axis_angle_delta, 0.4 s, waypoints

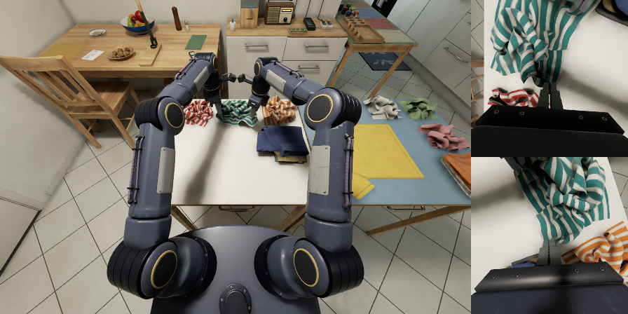R 647 -80 895, 5 13 -99, 91 -41 -1, 1. L 670 74 894, 1 -14 -99, -99 -11 0, 2. Base. Head 0 56. Camera 46 0 1442, 55 0 -83, 0 -100 0

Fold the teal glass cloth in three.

right position: -1.1 0.1 4.7; rotation: 0.01 -0.04 1.00 8.7; gripper: 0.0
left position: -2.0 1.4 4.7; rotation: 0.04 0.03 -1.00 2.8; gripper: 0.0
base: 0.0 0.0 0.0
